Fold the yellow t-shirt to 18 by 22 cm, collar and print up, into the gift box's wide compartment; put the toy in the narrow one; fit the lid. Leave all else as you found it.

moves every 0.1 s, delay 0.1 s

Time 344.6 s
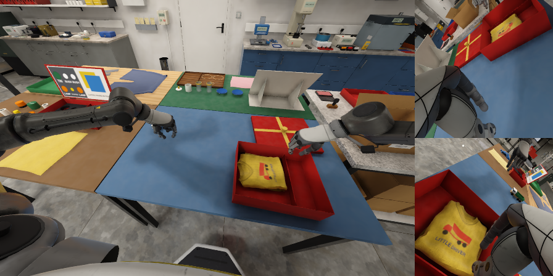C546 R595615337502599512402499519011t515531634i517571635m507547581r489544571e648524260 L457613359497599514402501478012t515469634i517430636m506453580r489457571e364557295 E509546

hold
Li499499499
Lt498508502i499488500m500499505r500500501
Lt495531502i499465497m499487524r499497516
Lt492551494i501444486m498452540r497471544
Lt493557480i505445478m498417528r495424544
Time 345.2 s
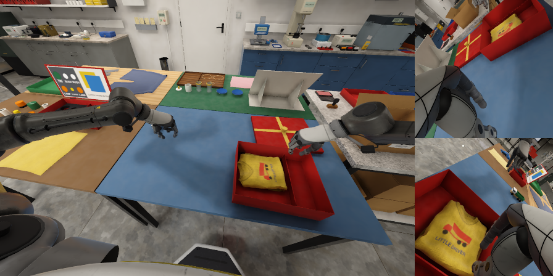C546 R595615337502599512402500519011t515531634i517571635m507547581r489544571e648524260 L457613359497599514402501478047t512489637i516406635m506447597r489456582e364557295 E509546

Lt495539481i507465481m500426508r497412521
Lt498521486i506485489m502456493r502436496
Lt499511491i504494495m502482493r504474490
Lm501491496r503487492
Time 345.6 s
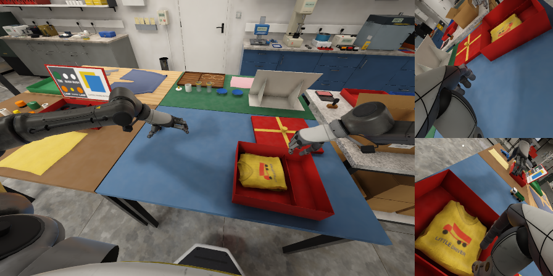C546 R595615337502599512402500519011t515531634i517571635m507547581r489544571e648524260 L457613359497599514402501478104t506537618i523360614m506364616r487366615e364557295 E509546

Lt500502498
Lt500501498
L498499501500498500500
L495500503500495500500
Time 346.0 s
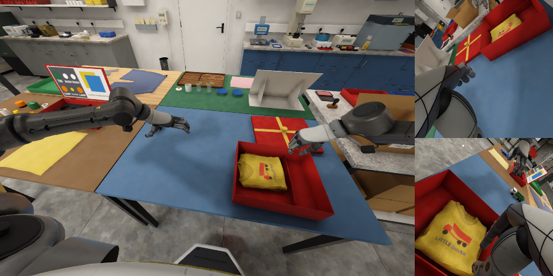C546 R595615337502599512402500519011t515531634i517571635m507547581r489544571e648524260 L457613359497599514402501478104t506539616i524358612m506358613r489357609e364557295 E509546

L492500505499492500500
L490500507499489499500
L488501510499487499500
L486501512498485499500
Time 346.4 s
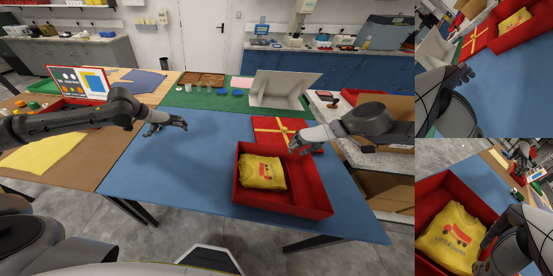C546 R595615337502599512402500519011t515531634i517571635m507547581r489544571e648524260 L454614362496599513406501467104t506539615i524358612m506357613r489357608e363557294 E509546

L485502513498483499500
L485503514498483499500
L485503515498483499500
L485503515499483499500
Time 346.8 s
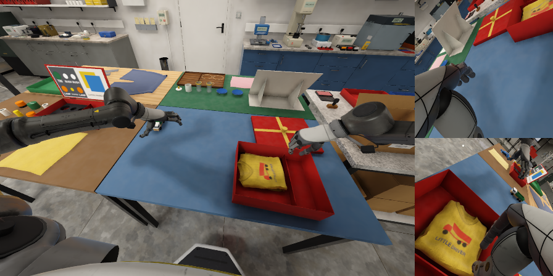C546 R595615337502599512402500519011t515531634i517571635m507547581r489544571e648524260 L447615368496600508417501445104t506539615i524358612m506357613r489357608e362558292 E509546

L485503515499483499500
L486503516499483499500
L486504517499483499500
L486504517499483499500
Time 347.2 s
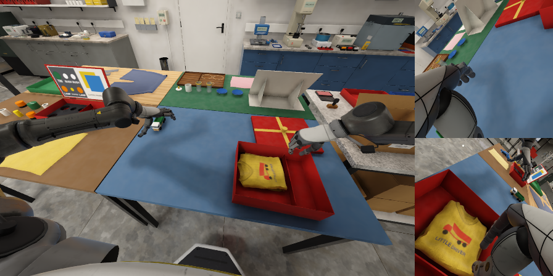C546 R595615337502599512402500519011t515531634i517571635m507547581r489544571e648524260 L441617375496600504434500425104t506539615i524358612m506357613r489357608e363561293 E509546

L486505517499483499500
L486506517500483499500
L486507518500484499500
L487507519500484499500
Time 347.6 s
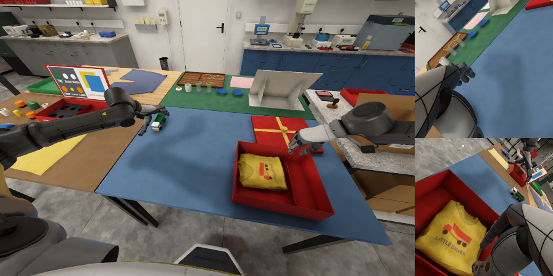C546 R595615337502599512402500519011t515531634i517571635m507547581r489544571e648524259 L434619384498600501459500409104t506539615i524358612m506357613r489357608e365567295 E509546

L489506518500485500500
L490505515500487500500
L492504512501490500500
L495503508501493500500
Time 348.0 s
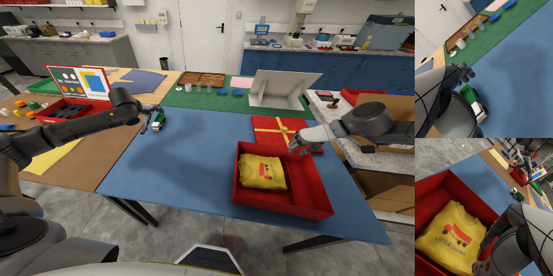C546 R595615337502599512402500519011t515531634i517571635m507547581r489544571e648524259 L429622391499600499478499402104t506539615i524358612m506357613r489357608e367571297 E509546

L497502504500496500500
hold
hold
hold
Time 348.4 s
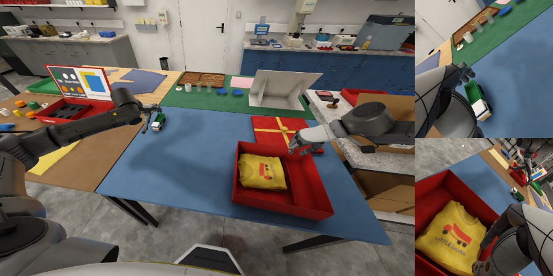C546 R595615337502599512402500519011t515531634i517571635m507547581r489544571e648524259 L428623394500600499485499401104t506539615i524358612m506357613r489357608e369572298 E509546

L499499504
L497499511501499500500e506499508
L496499517
L495500521500499500500
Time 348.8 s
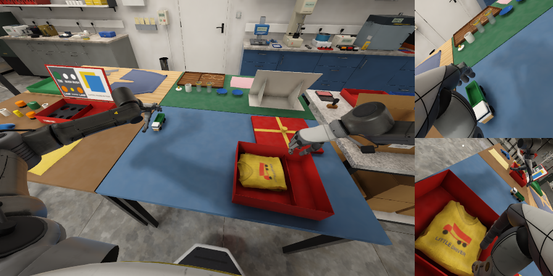C546 R595615337502599512402500519011t515531634i517571635m507547581r489544571e648524260 L427624399500600500486500401104t506539615i524358612m506357613r489357608e371572301 E509546

L494501525500498500500
L494501527501498500500
L494502527501498500500
L495503526501498500500
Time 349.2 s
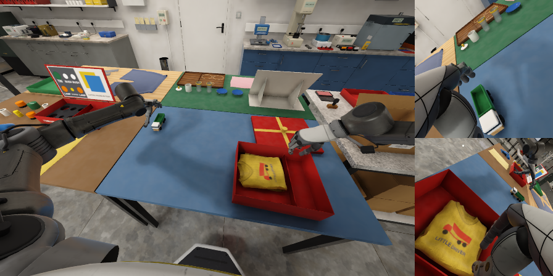C546 R595615337502599512402500519011t515531634i517571635m507547581r489544571e648524259 L424625411500600499488499401104t506539615i524358612m506357613r489357608e377574308 E509546

L496504524501498500500
L495506523501498500500
L495509524502498500500
L496514524
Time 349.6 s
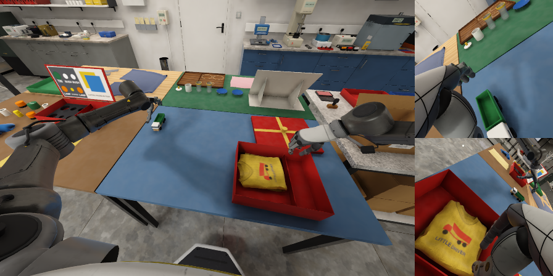C546 R595615337502599512402500519011t515531634i517571635m507547581r489544571e648524259 L422628421501600499491499400104t506539615i524358612m506357613r489357608e383575313 E509546

L498519521501499501500
L498523515501498501500
L499524508
L499525502
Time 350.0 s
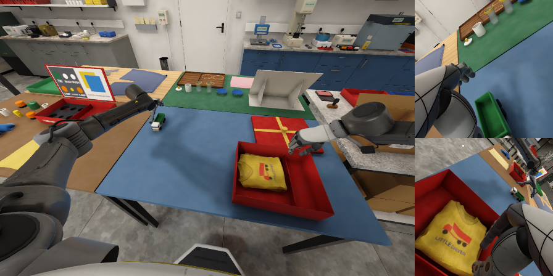C546 R595615337502599512402500519011t515531634i517571635m507547581r489544571e648524259 L421638429500600500493500400104t506539615i524358612m506357613r489357608e393581319 E509546

L499524499
L500522498
L500518498
L500513499
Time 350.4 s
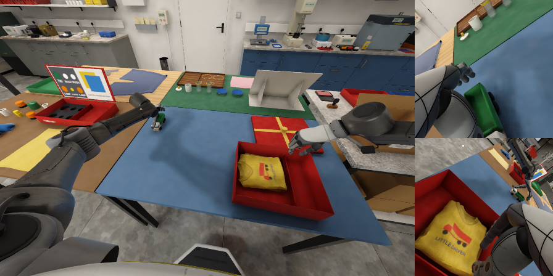C546 R595615337502599512402500519011t515531634i517571635m507547581r489544571e648524259 L421647429500600500493500400104t506539615i524358612m506357613r489357608e395585319 E509546

L500507499
hold
hold
hold
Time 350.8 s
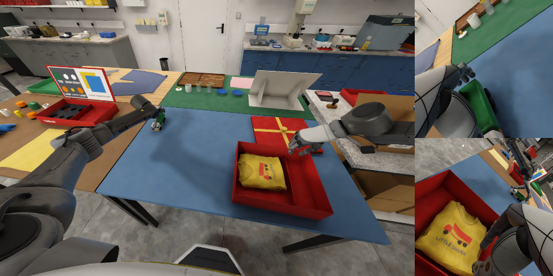C546 R595615337502599513402499519011t515531634i517571635m507547581r489544571e648524260 L421649430500600499493499400104t506540614i524358612m506357613r489357608e397586320 E509546

L499499499
L499492498e495495499
L498486497
L497480495
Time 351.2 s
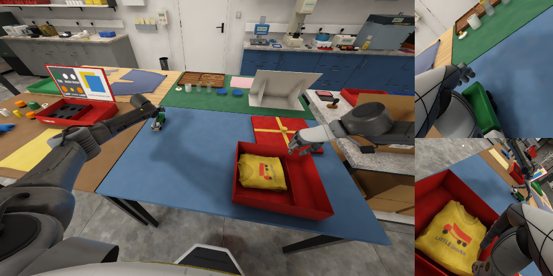C546 R595615337502599512402500519011t515531634i517571635m507547581r489544571e648524259 L421647429500600500493500400104t506539615i524358612m506357613r489357608e396585319 E509546

L497481491501500499500
L496482488
L495486485
L495488482
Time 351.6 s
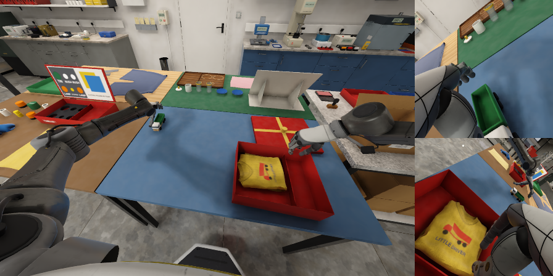C546 R595615337502599512402499519011t515531634i517571635m507547581r489544571e648524259 L420639425500600501493501400104t506539615i524358612m506357613r489357608e389582316 E509546

L495491482
L496494485
L498498491
hold
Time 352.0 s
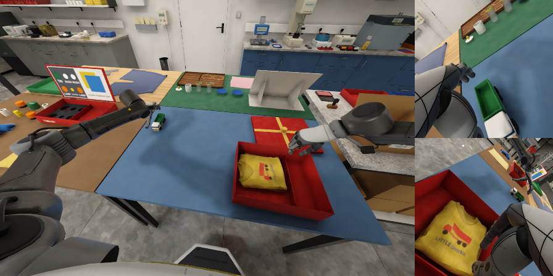C546 R595615337502599512402500519011t515531634i517571635m507547581r489544571e648524259 L418636419500600501493501400104t506539615i524358612m506357613r489357608e382580311 E509546

L500499499
hold
hold
hold
hold
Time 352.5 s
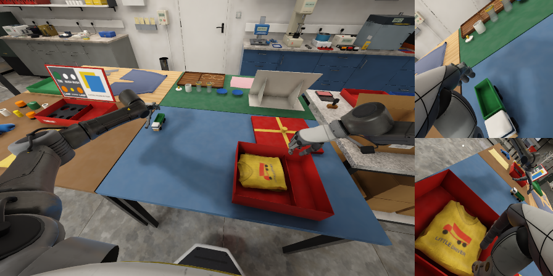C546 R595615337502599512402500519011t515531634i517571635m507547581r489544571e648524259 L418636419500600501493501400104t506539615i524358612m506357613r489357608e382580310 E509546

L499499499
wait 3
Lt500500501i500501502m500501500
Lt500495505i497507508m499516507r499509506
Lt501485512i494522518m499560505r498549513
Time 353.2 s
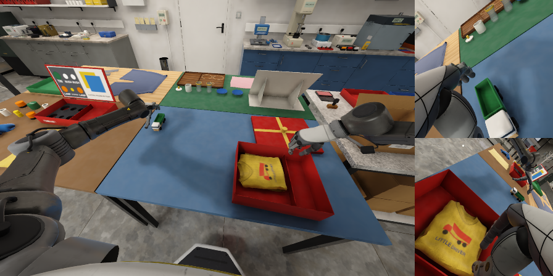C546 R595615337502599512402500519011t515531634i517571635m507547581r489544571e648524259 L418636419500600501493501400104t506539615i524358612m506358613r489357608e382580310 E509546

Lt502478514i493521517m500585480r499587492
Lt503477512i495519512m501571461r501583461
Lt502485507i498513506m502534465r502547453
Lr502513471
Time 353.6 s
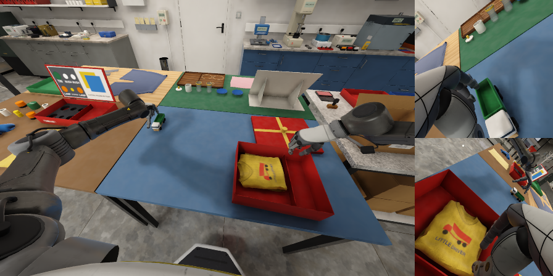C546 R595615337502599512402500519011t515531634i517571635m507547581r489544571e648524259 L417636419500600501493501400090t508518630i517379631m505443598r487443602e382580310 E509546

Lm500502495r501502490
Lm500501498r501500496
L500500499r500500498
L501502499
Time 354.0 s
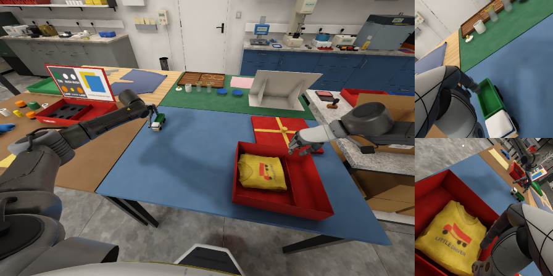C546 R595615337502599512402500519011t515531634i517571635m507547581r489544571e648524259 L417636419500600501493501400074t509510633i517387634m506453581r489456572e382580310 E509546

L501506499
L500508498
L500509498
L500509498
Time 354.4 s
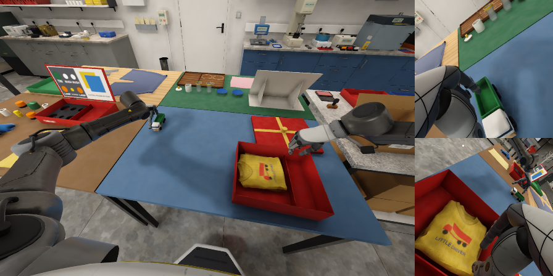C546 R595615337502599512402500519011t515531634i517571635m507547581r489544571e648524259 L418639419501600501493501400074t509510633i517387634m507453580r489456572e382581310 E509546

L500510499
L500510499
L501508499499500501500
L501506498
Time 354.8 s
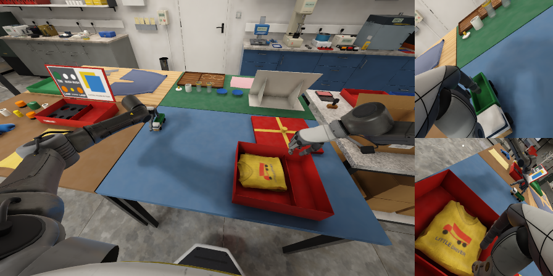C546 R595615337502599512402500519011t515531634i517571635m507547581r489544571e648524259 L418644419500600501493501400074t509510633i517387634m507453580r489456572e384584310 E509546

L500503499
L500501499
L500499499
hold
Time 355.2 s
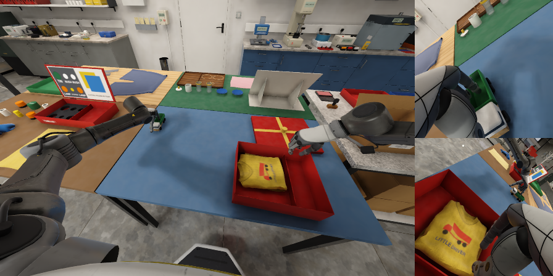C546 R595615337502599512402500519011t515531634i517571635m507547581r489544571e648524259 L418646418500600500493500400074t509510633i517387634m507453580r489456572e385585310 E509546

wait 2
Lt501496501i500509502
Lt501494501i500510502
Lt501494501i500509501
Lt501496500i500505500
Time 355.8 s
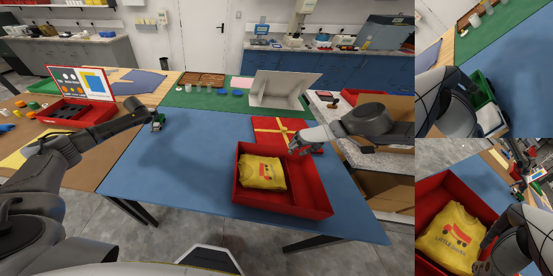C546 R595615337502599512402500519011t515531634i517571635m507547581r489544571e648524259 L418646418500600500493500400065t509505634i517396636m507453580r489456572e385585310 E509546

Lt501497500i500504500
Lt500497500i499504500
Lt501496500i500504500
Li500504500
Lt501497500i500504500
Lt501497500i500504500
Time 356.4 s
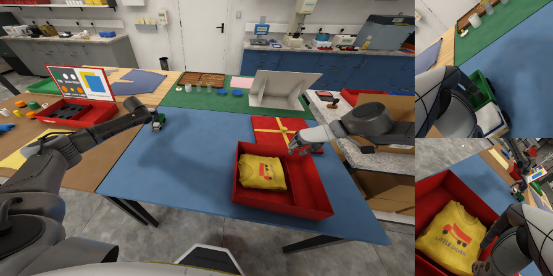C546 R595615337502599512402500519011t515531634i517571635m507547581r489544571e648524259 L418646418500600500493500400054t510499634i517404636m507453580r489456572e385585310 E509546

Lt501496500i500504500
Li500504500
Lt501496500i500504500
Lt501496500i500504500
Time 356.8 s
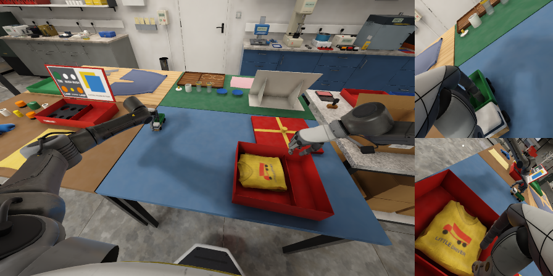C546 R595615337502599512402500519011t515531634i517571635m507547581r489544571e648524259 L418646418500600500493500400047t511494634i516409636m507453580r489456572e385585310 E509546

Lt501496500i500505500
Lt501496500i500505500
Li500505500
Lt501497500i500505500
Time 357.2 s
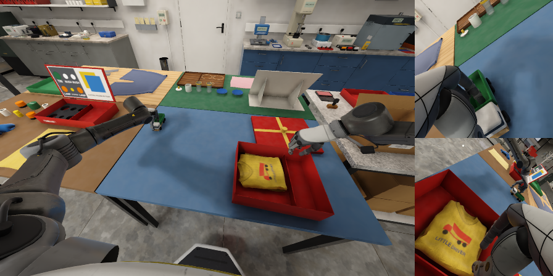C546 R595615337502599512402500519011t515531634i517571635m507547581r489544571e648524259 L418646418500600500493500400039t512490634i517415636m507453580r489456572e385585310 E509546

Li500505500
Lt501497500i500506500
Lt501497500i500506500
Lt501497500i500506500
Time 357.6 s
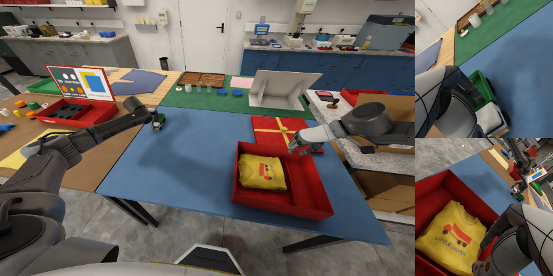C546 R595615337502599512402500519011t515531634i517571635m507547581r489544571e648524259 L418646418500600500493500400034t512487634i517421636m507453580r489456572e385585310 E509546

Lt501496500i500500499
Lt501496500
Lt500496500i500506499
Lt501485498i502519496m500500498r500500497
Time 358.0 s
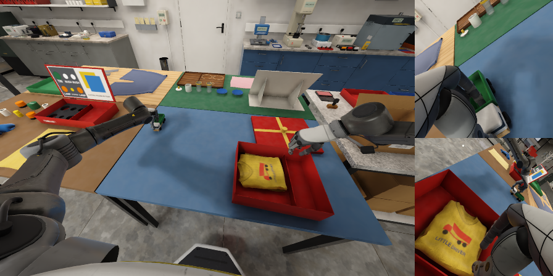C546 R595615337502599512402500519011t515531634i517571635m507547581r489544571e648524259 L418646418500600500493500400030t513484634i517423635m507453580r489456572e385585310 E509546

Lt502474495i504528492m500500496
Lt502469493i504529490r500500497
Lt503468492i504529490m500500497r500500497
Lt503468492i503529490m500500497r500500497
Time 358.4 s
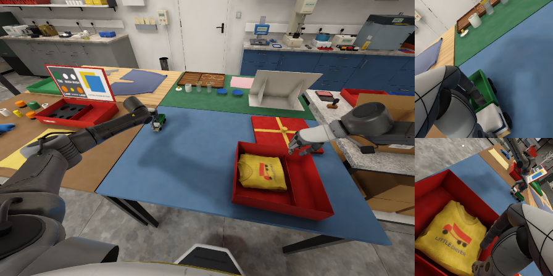C546 R595615337502599512402500519011t515531634i517571635m507547581r489544571e648524259 L418646418500600500493500400026t513483634i518427635m507453576r489456568e385585310 E509546

Lt503469492m500500497r500500497
Lt503469492m500500497r500499497
Lt503469492m500500497r500499497
Lt503469492m500500497r500499497
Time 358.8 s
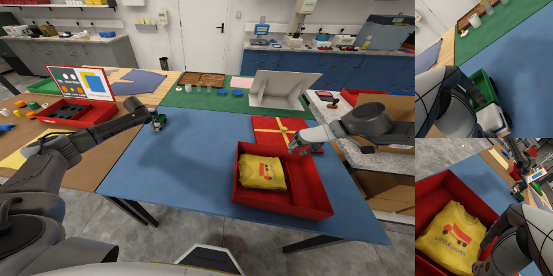C546 R595615337502599512402500519011t515531634i517571635m507547581r489544571e648524259 L418646419500600500493500400026t513482634i520426636m507453572r489456564e384585310 E509546

Lt503469492m500500497r500499497
Lt504469492m500499497
Lt504469492r500499498
Lt504469492m500499499r500499499
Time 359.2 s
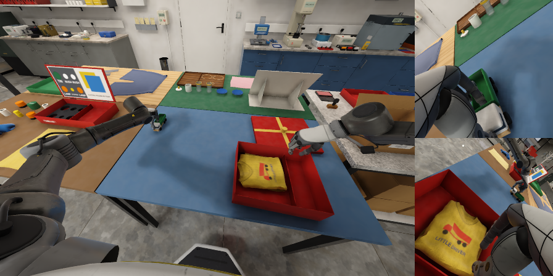C546 R595615337502599512402500519011t515531634i517571635m507547581r489544571e648524259 L418646419500600500493500400026t513482634i520426636m507453569r489455561e384585310 E509546

Lt504469492
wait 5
R501499501500502500500 L500494498
R502498504499503500500 L500488498
R503497507499504500500 L500482498
